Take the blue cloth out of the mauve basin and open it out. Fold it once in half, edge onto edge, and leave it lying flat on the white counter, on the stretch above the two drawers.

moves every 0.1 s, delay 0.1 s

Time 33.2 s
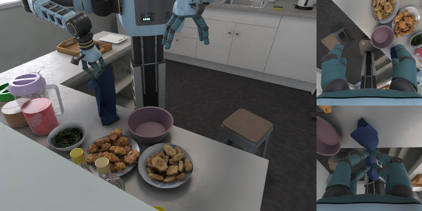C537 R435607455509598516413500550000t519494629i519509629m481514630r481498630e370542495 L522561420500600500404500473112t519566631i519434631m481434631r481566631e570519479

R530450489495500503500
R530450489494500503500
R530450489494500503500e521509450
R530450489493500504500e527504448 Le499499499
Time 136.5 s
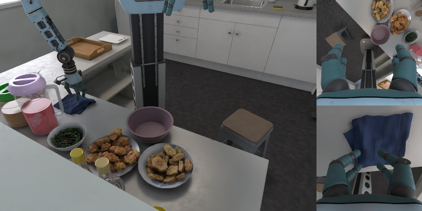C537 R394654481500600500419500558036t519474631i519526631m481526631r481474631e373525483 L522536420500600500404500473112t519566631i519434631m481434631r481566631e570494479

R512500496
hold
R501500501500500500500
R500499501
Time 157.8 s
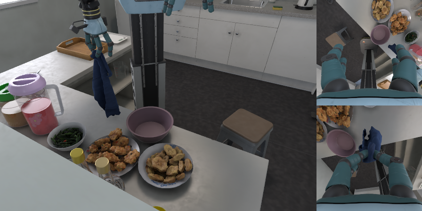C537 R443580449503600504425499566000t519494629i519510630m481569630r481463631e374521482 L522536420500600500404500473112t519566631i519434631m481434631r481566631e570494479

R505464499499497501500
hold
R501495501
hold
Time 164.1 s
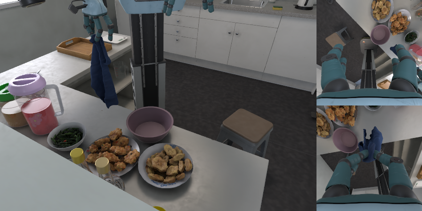C537 R445566448502600503423499563000t519494629i519510630m481569630r481463631e377533477 L522536420500600500404500473112t519566631i519434631m481434631r481566631e570494479

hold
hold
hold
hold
R491500506504507500500e488466515
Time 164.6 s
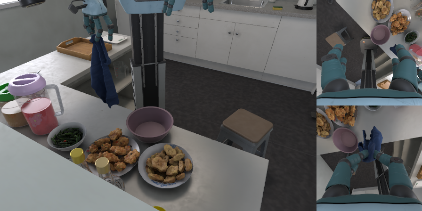C537 R445566448502600503423499563000t519494629i519510630m481569630r481463631e377533477 L522536420500600500404500473112t519566631i519434631m481434631r481566631e570494479

R482500510508513500500e484430530
R475499513510519501500e488411539
R473498514510520501500e497425538
R473498513510521501500e502445535
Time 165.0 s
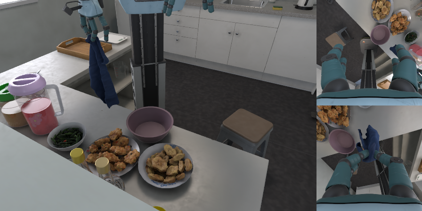C537 R440567451502599510431494572000t519494629i519510630m481569630r481463631e373515485 L522536420500600500404500473112t519566631i519434631m481434631r481566631e570494479

R473499513509521501500
R472500513508521503500
R472500514507521505500
R471500515506520507500
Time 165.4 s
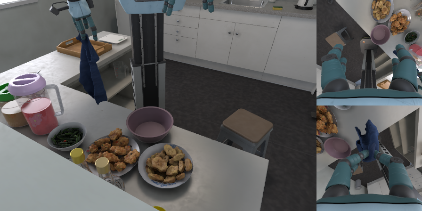C537 R430567455504598521452484586000t519494629i519510630m481569630r481463631e374497497 L522536420500600500404500473112t519566631i519434631m481434631r481566631e570494479

R472500516505520508500
R472500516504520509500
R472501516504520509500
R471501517504520510500
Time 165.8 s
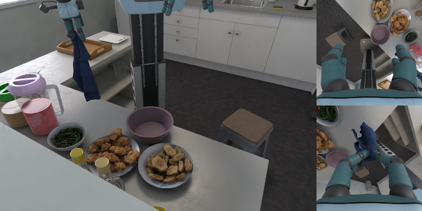C537 R419567460502596526476475594000t519494629i519510630m481569630r481463631e377490506 L522536420500600500404500473112t519566631i519434631m481434631r481566631e570494479

R470501518504520510500e508487518
R470500519503520511500e504496521
R470499519502519512500e500504523
R470500520502519512500e498509524
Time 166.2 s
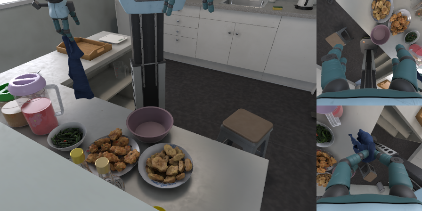C537 R409568466499595531503469595000t519494629i519510630m481569630r481463631e380485514 L522536420500600500404500473112t519566631i519434631m481434631r481566631e570494479

R469500521502519512500e500507523
R469500522501519512500t500506498e502507524
R468500522500518512500e502509526
R468500523499517512500e503513530
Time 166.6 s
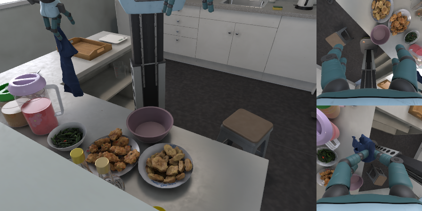C537 R397568473493594533530470591000t519494629i519510630m481569630r481463631e380488523 L522536420500600500404500473112t519566631i519434631m481434631r481566631e570494479

R467500524499517512500e504515531
R467500526498516512500e509510530
R468500525498515511500e508512529
R478500518498510508500e506510520
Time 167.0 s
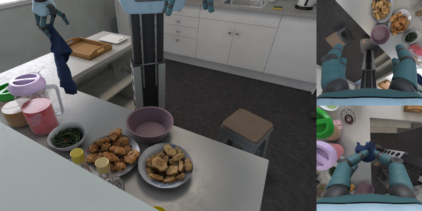C537 R385568481488593534552477582000t519494630i519510630m481569630r481463631e382492535 L522536420500600500404500473112t519566631i519434631m481434631r481566631e570494479

hold
hold
R500499500
hold
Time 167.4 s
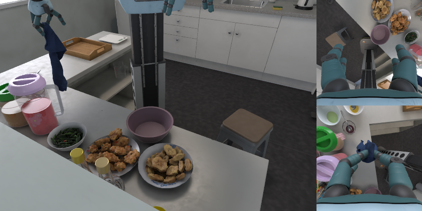C537 R379568486485593534561482577000t519494630i519510630m481569630r481463631e384494540 L522536420500600500404500473112t519566631i519434631m481434631r481566631e570494479

hold
hold
hold
hold
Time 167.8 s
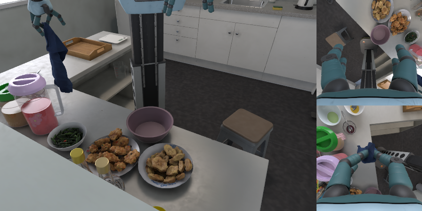C537 R379568485484593534561482578000t519494630i519510630m481569630r481463631e384494540 L522536420500600500404500473112t519566631i519434631m481434631r481566631e570494479

hold
hold
hold
hold
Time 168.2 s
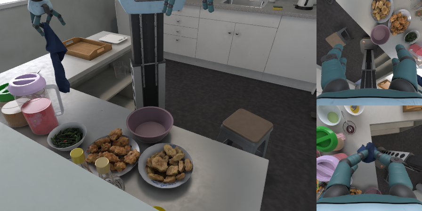C537 R379568485484593534561482578000t519494630i519510630m481569630r481463631e384494540 L522536420500600500404500473112t519566631i519434631m481434631r481566631e570494479

hold
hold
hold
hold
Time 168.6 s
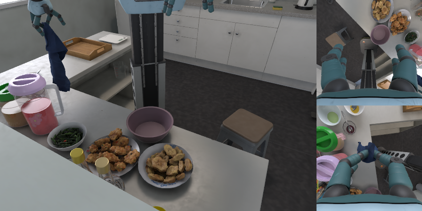C537 R379568485484593534560482578000t519494630i519510630m481569630r481463631e384494540 L522536420500600500404500473112t519566631i519434631m481434631r481566631e570494479

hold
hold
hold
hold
